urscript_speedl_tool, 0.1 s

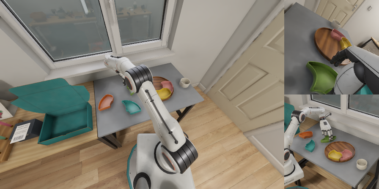R -100 675 624, 0 100 -1, 99 0 -12, 115, tips 21 -2 177, 34 134 178, 9 135 178, -14 57 94, -30 55 84. Base. Camera 727, 0 80 60, 100 0 0

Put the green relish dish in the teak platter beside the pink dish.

speedl(in_tool([-0.001, 0.001, 0.048, 0.00, 0.00, 0.00]), a=5)
rq_move(50)
set_thumb([0.001, 0.014, 0.000])
set_index([0.000, -0.017, 0.000])
set_middle([0.000, -0.016, 0.000])
set_ring([0.000, 0.000, 0.000])
set_little([0.000, 0.000, 0.000])
set_base([0.000, 0.000, 0.00])
